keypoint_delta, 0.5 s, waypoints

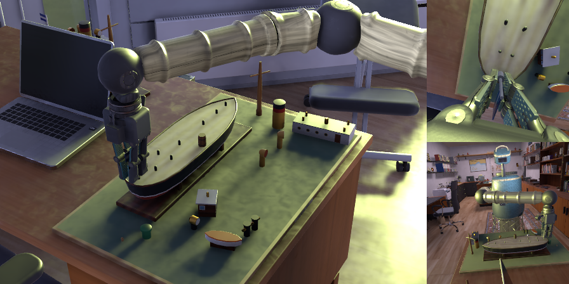R -181 786 1060, 1 100 1, 85 0 -53, 13. Camera 1657, -1 56 83, 100 2 0

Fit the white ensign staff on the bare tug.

R500512500510501494489501507
